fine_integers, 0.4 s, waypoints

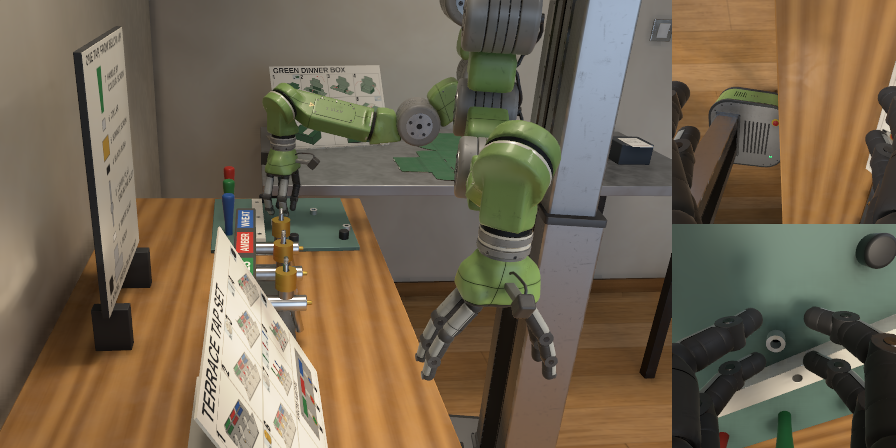R 470 -181 61, 0 1 -100, 24 97 0, 28, tips 19 -22 147, 18 22 147, -18 22 146, -18 -22 147. L 115 596 188, 0 0 -100, 99 13 0, 126, tips 18 74 147, 18 -74 147, -18 -74 147, -18 74 147. Base. Camera 278 1280 648, 4 -92 -39, -100 -6 4
46963,-18113,6144,-3743,-31151,-80,2816,1862,-2213,14669,1842,2203,14672,-1842,2231,14641,-1842,-2244,14652,11509,59589,18842,-20693,-23627,-9,12610,1842,7399,14658,1842,-7407,14654,-1842,-7407,14654,-1842,7407,14654,0,0,0

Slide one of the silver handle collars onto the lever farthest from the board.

47023,-19111,5544,-2996,-31223,29,2821,1944,-2143,14646,1842,2142,14657,-1842,2175,14644,-1842,-2136,14628,11494,59571,18834,-20754,-23564,-65,12610,1842,7401,14657,1842,-7407,14654,-1842,-7407,14654,-1842,7408,14653,-10,-30,0
